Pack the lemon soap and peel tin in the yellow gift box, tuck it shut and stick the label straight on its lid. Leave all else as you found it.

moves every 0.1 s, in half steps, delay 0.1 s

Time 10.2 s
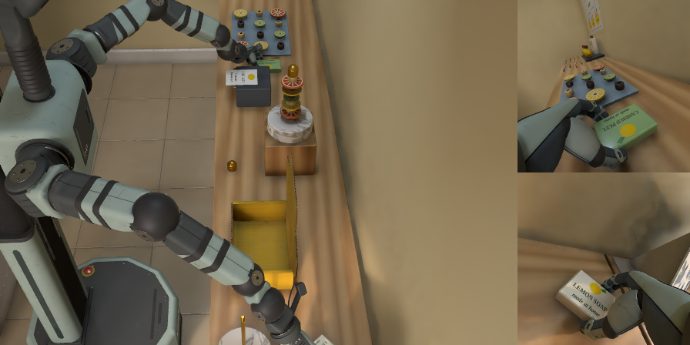C547 R531800387516598513565500424051t513508605i520572606m506571605r491534555e451710415 L503799651556583505507500400052t513494604i520430605m505430606r492466556e424718611

Rt502528494i499487499m499486497 Lt502466493i498516498m500513497
Rt502530492i499484498m500483496r500500498 Lm500514497
Rr500500498 Li498517498m499515497r500500498
Rr500500498 Lr500500498
Ri499484498r500500498 Lr500500498
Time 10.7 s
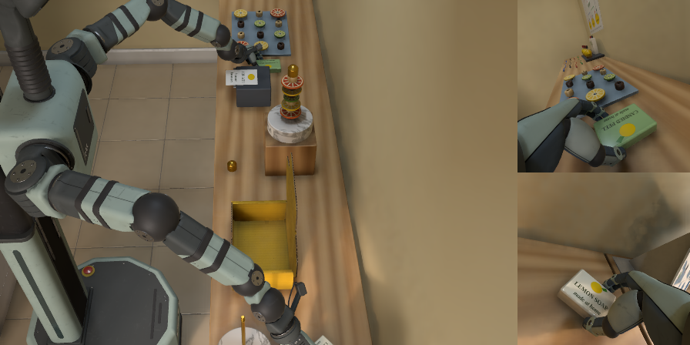C547 R531800386516598513565500424046t513512604i520570605m506571605r491534551e451710415 L503799651556583505507500400049t513491604i520430605m505430605r492466552e424718611

hold
Rt502529493m499483497r500501498 Lr500500498
hold
R496498499t502527493i499485498m499484497r500501498
Rt502526494 Lr500499498
Rt502525494i499486498m499485497r500501499
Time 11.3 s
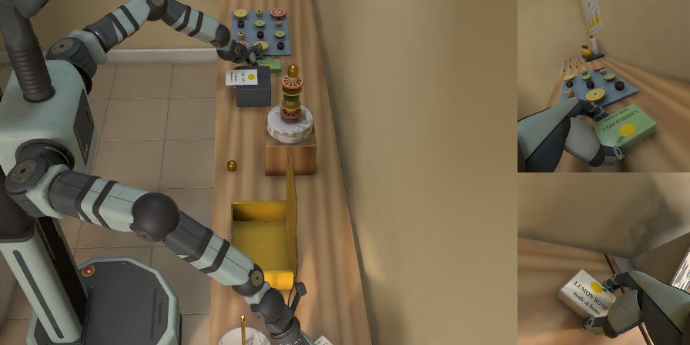C547 R530800386516598513565500424046t513512605i520570605m506571605r491535548e451710415 L503799651556583505507501400049t512491604i519430605m505430605r492466549e424718611

Rt501524495i499487499r500501499
Rm499486498
R498490499t501524495i499488499 L496490499r500499499
R498472499 L496476499
R498444499t502525495 L494450500
R496414499t502526494i499487498m500486497 L491424498
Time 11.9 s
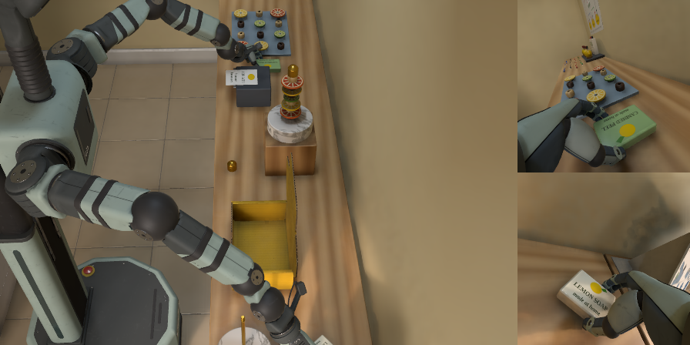C547 R530798386515598513565500424047t513511605i520570605m505570605r491536547e451708415 L502797651556583505507501400049t512491604i519430605m505430605r492464547e423717611

R494396500 L487410489500504498500
R494390500t502527494 L485410475500512498500
R487392507503498497500 L486418454497520497500
R474394521507494496500 L486428429497530495500e437480527
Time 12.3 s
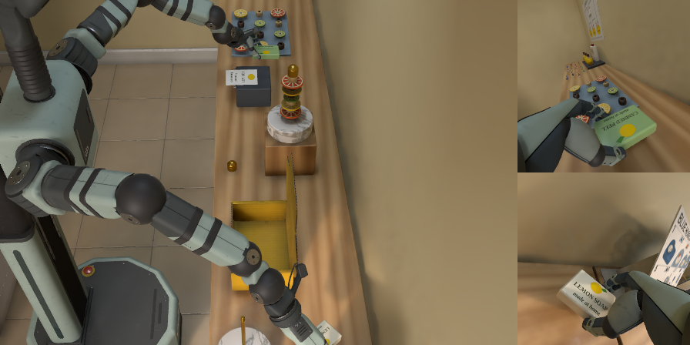C547 R530778386516598513565500424046t513511605i519570605m505570605r491536547e446695415 L500781648557582502504500400049t512491604i519430605m505430605r492464547e415708615

R458396536509490494500 L485438409496536493500e435494527
R444398547513488493500 L482444399496538493500e442502523
R438404557514486490500 L481452395494536493500
R438414565516486490500 L482460391495534495500
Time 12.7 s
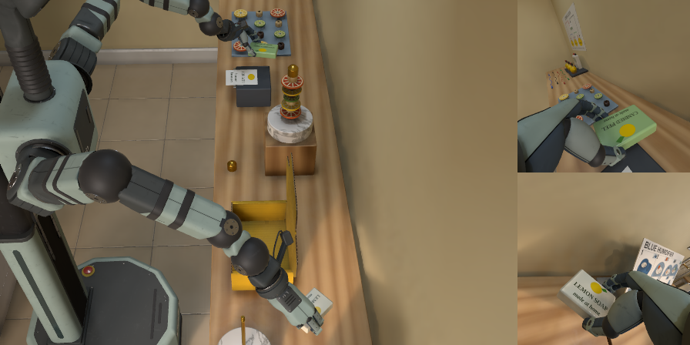C547 R522757393519596520569502428046t513511605i519570605m505570605r491536547e432677413 L498768630559580486480498402049t512491604i519430605m505430605r492464547e401705621

R439426578516486490500 L484468389497532495500
R441438585516484490500 L485470386497528495500
R450456579515486492500 L485476403497522497500
R465474558509490496500 L489482433497516497500
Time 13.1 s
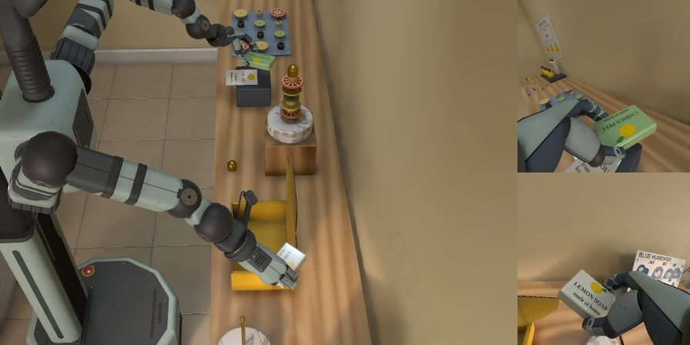C547 R509741408524592533576503436046t513511605i519570605m505570605r491536547e414666410 L495760607557577471458497409049t512491604i519430605m505430605r492464547e397705622

R477488541505494497500 L493488456498512499500
R482492536505496497500 L495492466498510499500
R482490534507496496500 L493492467500508498500
R482492534505494497500e492484527 L491490465500508498500
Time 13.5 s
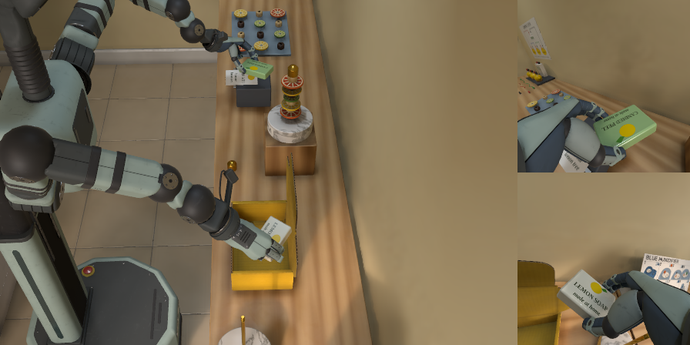C547 R504737419525589539580504440046t513511605i519570605m505570605r491536547e407663410 L494758595555576465450496414049t512491604i519430605m505430605r492464547e397703621

R478490537505494497500e502456595 L491486459498510499500
R466486560509492496500e503444650 L490482438497516497500
R455480590515488492500e500456669 L486478415497522495500
R449482606516486490500e498478651 L482476399497526495500
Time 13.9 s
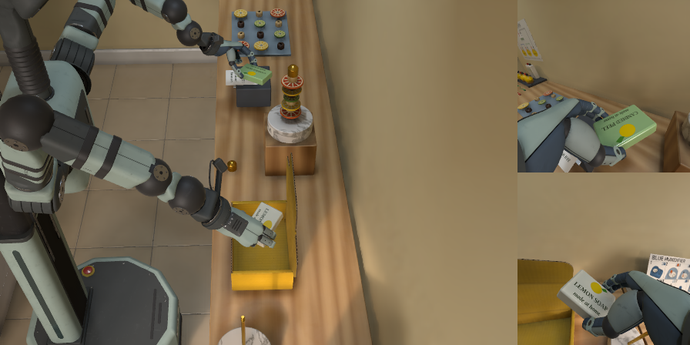C547 R499735428525586544583504444046t513511605i519570605m505570605r491536547e406655427 L492755585553575460443496418049t512491604i519430605m505430605r492464547e399700620

R451490608517486487500e499494624 L481476387497528495500
R462514601519484487500e511504574 L484480380497532495500
R476540593520482489500e533512523 L484488380497536495500
R490566583520482489500 L485498386494540493500
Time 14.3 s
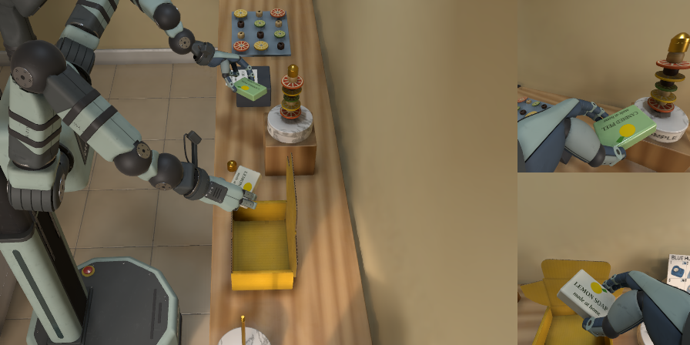C547 R490734451527578556588503453046t513511605i519570605m505570605r491536547e405653453 L489751563547572448427497431049t512491604i519430605m505430605r492464547e404694615

R502580574517482487500 L488504396494542493500
R504572557514486490500 L490506420494534493500
R502550539511492493500 L492504446497524495500
R497524519507496494500 L493500473497512497500
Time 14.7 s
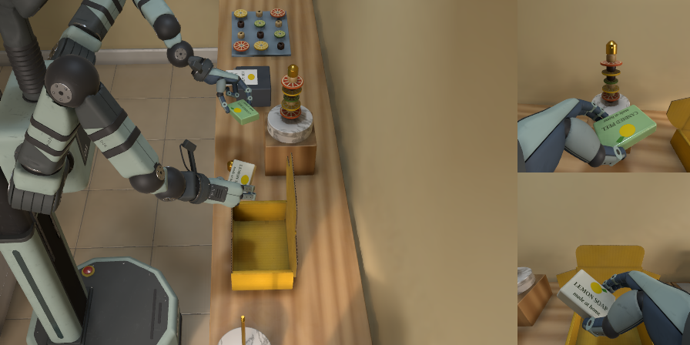C547 R490749467525569568594501465046t513511605i519570605m505570605r491536547e420659449 L487752541533568435411499453049t512491604i519430605m504430605r492464547e410694612

hold
R496498499
hold
hold
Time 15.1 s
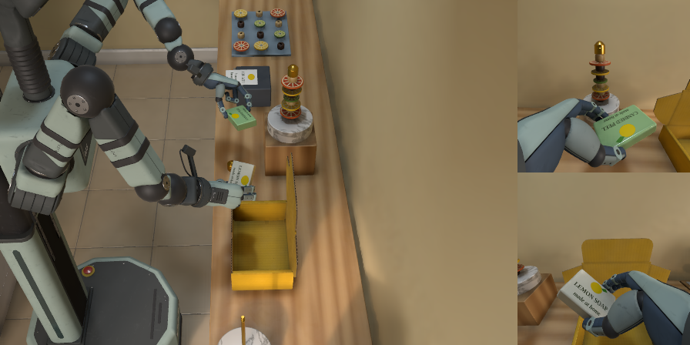C547 R489752470525566571594500467046t513511605i519570605m505570605r491536547e424661446 L486752538531567432409500458049t512491604i519430605m504430605r492464547e411695612

hold
Rt501527494i500487499
R498498499 L498498499
R498498499
